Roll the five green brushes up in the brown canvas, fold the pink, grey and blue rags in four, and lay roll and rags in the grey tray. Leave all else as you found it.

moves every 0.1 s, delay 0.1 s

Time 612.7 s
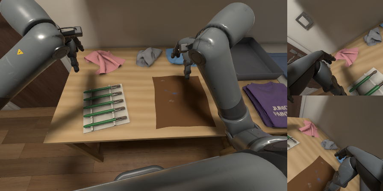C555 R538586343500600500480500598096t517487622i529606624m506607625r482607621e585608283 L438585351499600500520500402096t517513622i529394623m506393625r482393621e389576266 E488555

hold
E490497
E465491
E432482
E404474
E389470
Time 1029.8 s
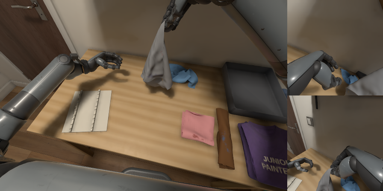C555 R521553356453588498502504600000t516539624i524551625m506550626r487548621e604563288 L472609371596526487486499401028t517476624i526431625m506431625r485431621e394594269 E508555

hold
hold
hold
hold
hold
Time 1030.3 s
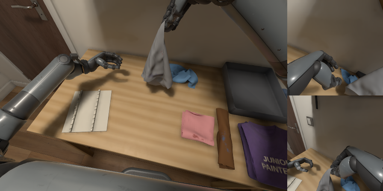C555 R521553356453588498502504600000t516539624i524551625m506550626r487548621e604563288 L472609371596526487486499401028t517476624i526431625m506431625r485431621e394594269 E508555

hold
hold
hold
hold
hold
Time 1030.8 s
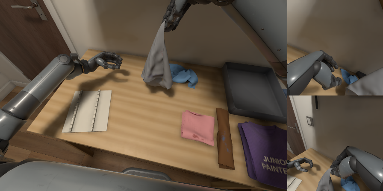C555 R521553356453588498502504600000t516539624i524551625m506550626r487548621e604563288 L472609371596526487486499401028t517476624i526431625m506431625r485431621e394594269 E508555

hold
hold
hold
hold
hold
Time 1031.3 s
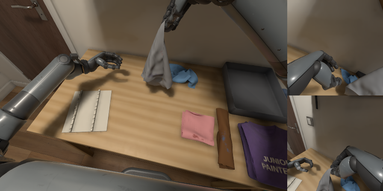C555 R521553356453588498502504600000t516539624i524551625m506550626r487548621e604563288 L472609371596526487486499401028t517476624i526431625m506431625r485431621e394594269 E508555

hold
hold
hold
R501501494501499496500
R501503487502499492500
R501503484502499490500
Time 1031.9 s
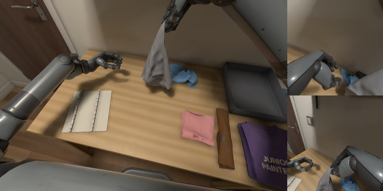C555 R522554355457590498501503600000t516539624i524551625m506550626r487548621e605563287 L472609371596526487486499401028t517476624i526431625m506431625r485431621e394594269 E508555

R502503484502498489500
R504502490501499487500
R506501495499500485500
R506500497499500484500
R506500497499500484500
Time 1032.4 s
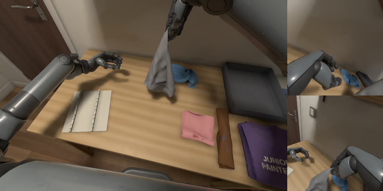C555 R525556349480598499500501600000t516539624i524551625m506550626r487548621e604555289 L472609371596526487486499401028t517476624i526431625m506431625r485431621e394594269 E508555

R507500496499500485500
R506500496499500485500e497477504
R506501497499500484500e498471502
R507501497499500484500e497470501
R506501497499500484500e495470501
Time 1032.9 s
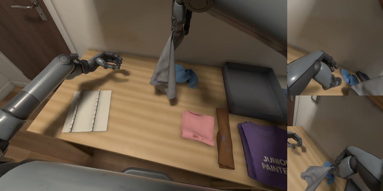C555 R529556347510599498501502600000t516539624i524551625m506550626r487548621e602542291 L472609371596526487486499401028t517476624i526431625m506431625r485431621e394593269 E508555

R506501497499500485500e496474500
R504500498499500491500e497485500
hold
hold
hold
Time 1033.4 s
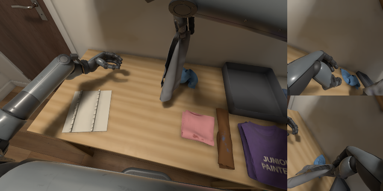C555 R532557346527596496501504600000t516539624i524551625m506550626r487548621e601535291 L472610371596526487486499401028t517476624i526431625m506431625r485431621e394594269 E508555

R500500500
hold
hold
hold
hold
